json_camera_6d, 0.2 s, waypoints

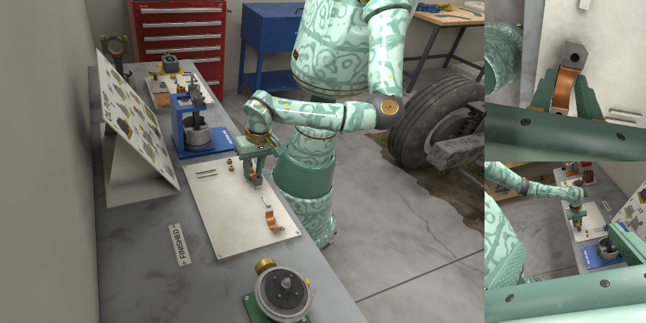R -17 -577 966, 22 88 -42, -95 9 -31, 110. L 31 32 896, -8 78 62, -92 17 -34, 28. Base. Camera 612, 8 -77 -63
{"right": {"position": [-0.017, -0.577, 0.966], "rotation": [0.238, -0.471, -0.849, -0.946, 0.087, -0.313], "gripper": 0.110}, "left": {"position": [0.031, 0.032, 0.896], "rotation": [0.375, 0.604, -0.703, -0.923, 0.174, -0.342], "gripper": 0.028}, "base": [0.000, 0.000, 0.000]}

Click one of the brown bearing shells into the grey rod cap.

{"right": {"position": [-0.017, -0.577, 0.966], "rotation": [0.238, -0.471, -0.849, -0.946, 0.087, -0.314], "gripper": 0.110}, "left": {"position": [0.031, 0.029, 0.893], "rotation": [0.375, 0.603, -0.704, -0.923, 0.175, -0.342], "gripper": 0.036}, "base": [0.000, 0.000, 0.000]}
